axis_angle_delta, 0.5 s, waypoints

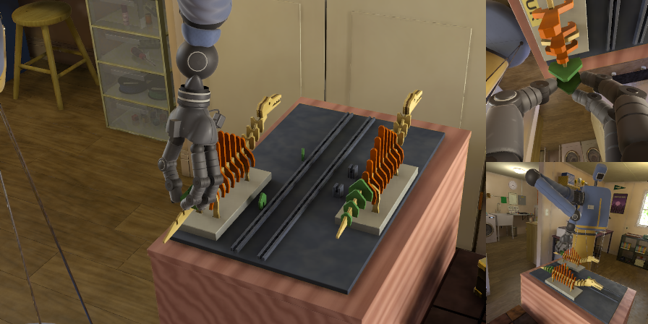R 463 -366 110, -22 -23 -95, 50 -86 10, 27, tips 0 -26 177, 15 29 179, -15 19 176. Base. Camera 284 -1552 927, 20 82 -53, 96 -27 -5

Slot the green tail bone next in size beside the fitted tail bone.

position: 0.0 0.0 -0.5; gripper: 1.2; thumb: 0.0 0.9 -0.3; index: 0.0 -1.3 -0.3; middle: 0.0 0.0 0.0
base: 0.0 0.0 0.1
